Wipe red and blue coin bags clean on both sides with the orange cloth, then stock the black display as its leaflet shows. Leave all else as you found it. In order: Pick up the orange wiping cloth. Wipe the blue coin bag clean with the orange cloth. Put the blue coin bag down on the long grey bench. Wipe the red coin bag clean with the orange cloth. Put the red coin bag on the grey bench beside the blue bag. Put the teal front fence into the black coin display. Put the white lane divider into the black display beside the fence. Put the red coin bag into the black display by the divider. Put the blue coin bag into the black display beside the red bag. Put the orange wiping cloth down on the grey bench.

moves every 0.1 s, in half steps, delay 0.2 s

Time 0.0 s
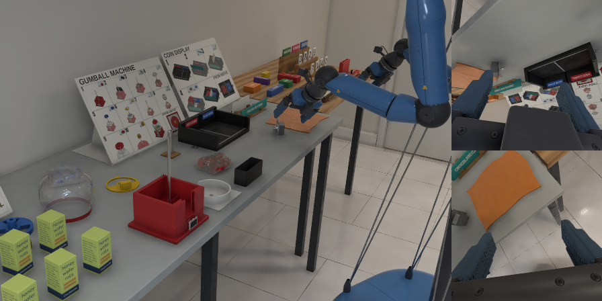C523 R638643747449579535578525557094e719616667 L561648671462575555408476470094e649612594

hold
B502502500
B506509499
B512518497
B518526495
B524533495
B529540494
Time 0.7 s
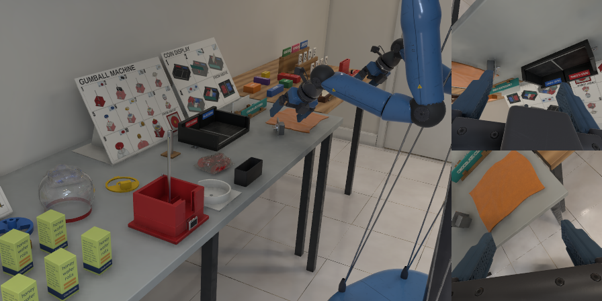C523 R632643747449578536579525557094e710616667 L554647672462575555408475471094e640612595

B533545493
B535548492
B537551492
B538553491
B537553491
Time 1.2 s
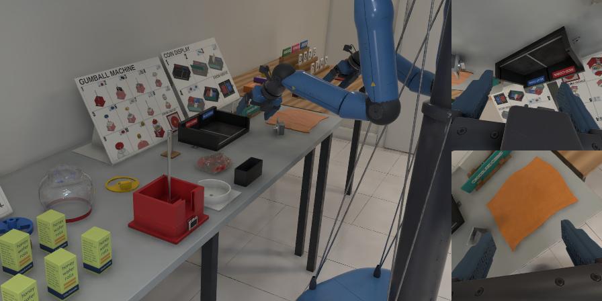C523 R603643749451579537580525554094e680616667 L523648677464575556407476473094e608612596

B536551492
B535548493
B532544493
B527538493
B523532495
